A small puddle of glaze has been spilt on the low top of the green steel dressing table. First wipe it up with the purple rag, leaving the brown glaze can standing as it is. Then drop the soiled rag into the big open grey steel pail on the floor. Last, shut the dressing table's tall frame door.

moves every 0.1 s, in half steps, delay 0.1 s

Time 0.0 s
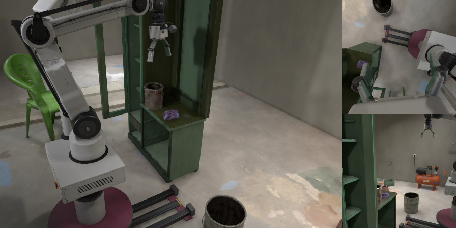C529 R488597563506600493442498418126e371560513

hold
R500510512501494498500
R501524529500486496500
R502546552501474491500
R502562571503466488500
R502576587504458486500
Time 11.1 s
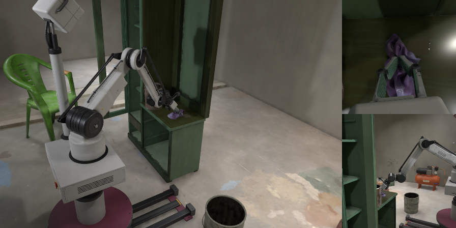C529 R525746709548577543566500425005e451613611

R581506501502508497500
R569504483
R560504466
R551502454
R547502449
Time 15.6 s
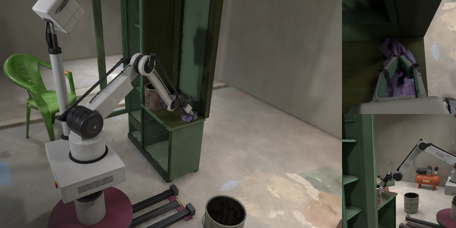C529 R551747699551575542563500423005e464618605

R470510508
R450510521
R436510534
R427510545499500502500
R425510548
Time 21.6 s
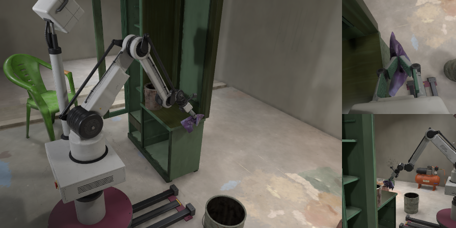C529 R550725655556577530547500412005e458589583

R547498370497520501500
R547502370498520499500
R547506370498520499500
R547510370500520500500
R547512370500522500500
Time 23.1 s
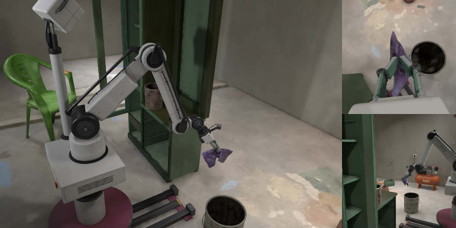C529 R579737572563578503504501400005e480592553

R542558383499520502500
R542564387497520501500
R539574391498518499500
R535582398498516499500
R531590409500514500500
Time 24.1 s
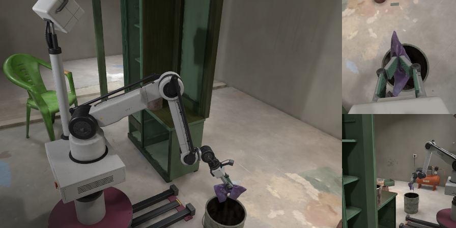C529 R593770533561578489483500401005e502620536

R503536490
hold
R498504499
hold
hold
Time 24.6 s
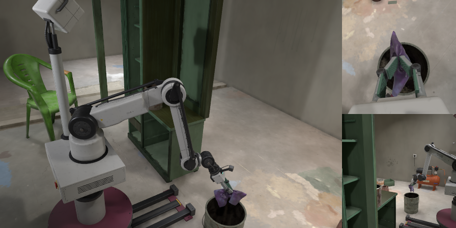C529 R594776532561578489482500402005e505628535

hold
hold
hold
hold
hold
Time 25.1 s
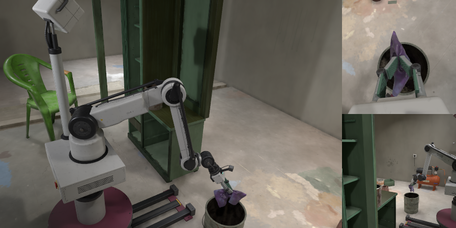C529 R593776532561578489482500402005e505628535

hold
hold
R500506500e500506500
R500520500e500520500
R500538500e500538500
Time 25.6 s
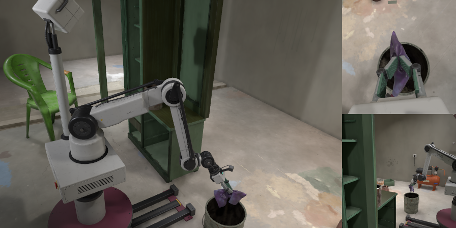C529 R593777532561578489482500402005e505628535

R500554500e502554501
R500566500e503564499
R500562500e503562499
R500558500e502558501
R500552500e500552500
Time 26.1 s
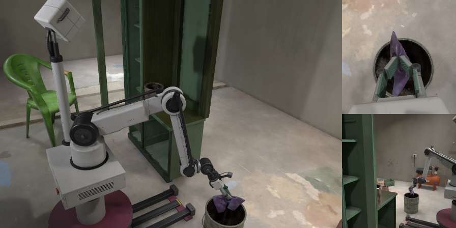C529 R593789532561578489482500402005e506639535

R500544500e497544501
R500526500e496528500
hold
hold
hold
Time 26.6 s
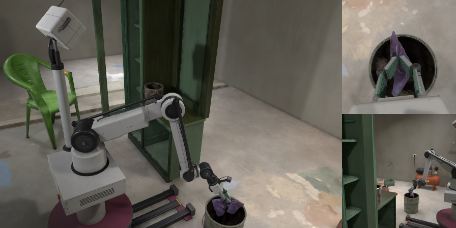C529 R593796532561578489482500402005e505647535

hold
hold
hold
hold
hold
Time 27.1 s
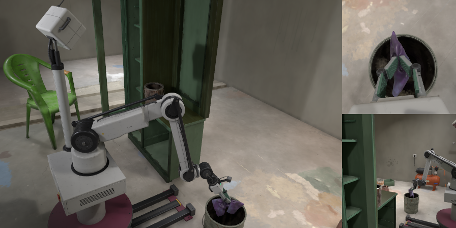C529 R593796532561578489482500402005e505647535

hold
hold
hold
hold
hold
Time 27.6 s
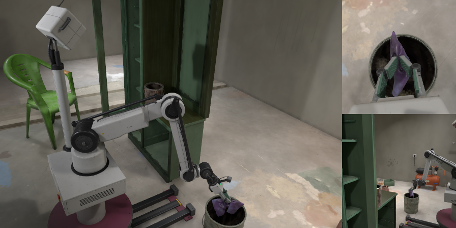C529 R593796532561578489482500402005e505647535

hold
hold
hold
hold
hold
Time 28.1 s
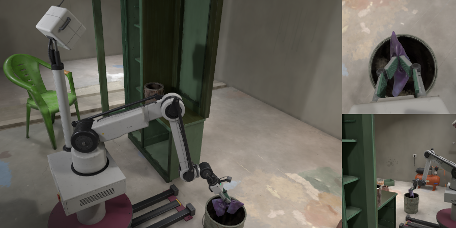C529 R593796532561578489482500402005e505647535

hold
hold
hold
hold
hold
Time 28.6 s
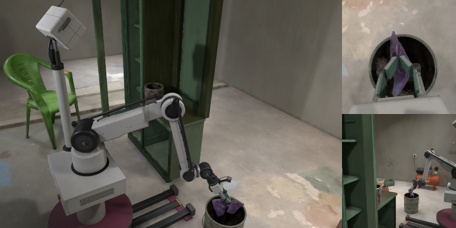C529 R593796532561578489482500402005e505647535

hold
hold
hold
hold
hold
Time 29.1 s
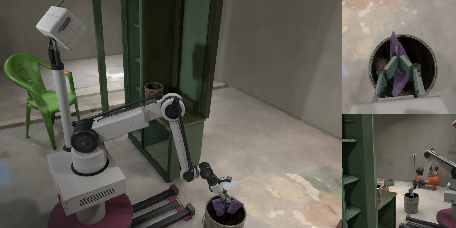C529 R593796532561578489482500402005e505647535

hold
hold
hold
hold
hold
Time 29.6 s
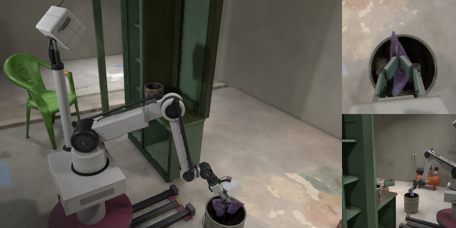C529 R593796532561578489482500402005e505647535

hold
hold
hold
hold
hold
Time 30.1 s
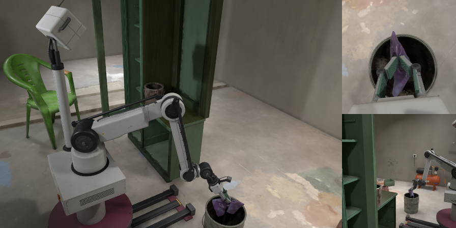C529 R593796532561578489482500402005e505647535

hold
hold
hold
hold
hold
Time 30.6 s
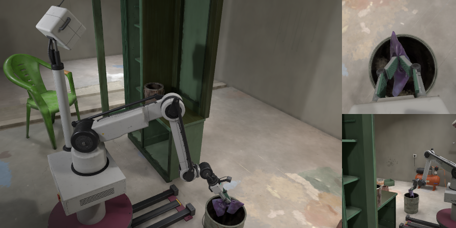C529 R593796532561578489482500402005e505647535

hold
hold
hold
hold
hold
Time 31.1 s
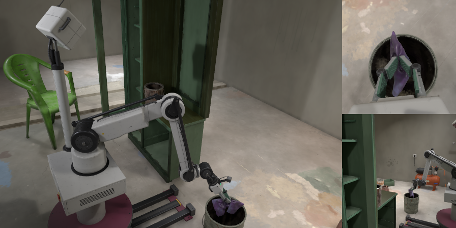C529 R593796532561578489482500402005e505647535

hold
hold
hold
hold
hold
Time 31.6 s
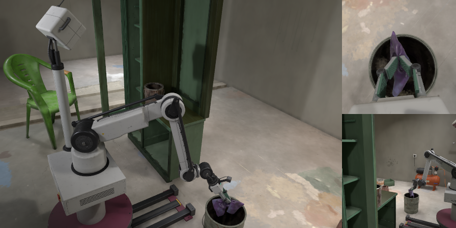C529 R593796532561578489482500402005e505647535

hold
hold
hold
hold
hold
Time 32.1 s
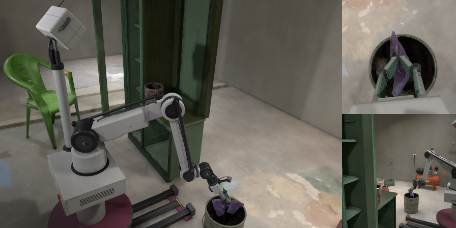C529 R593796532561578489482500402005e505647535

hold
hold
hold
hold
hold
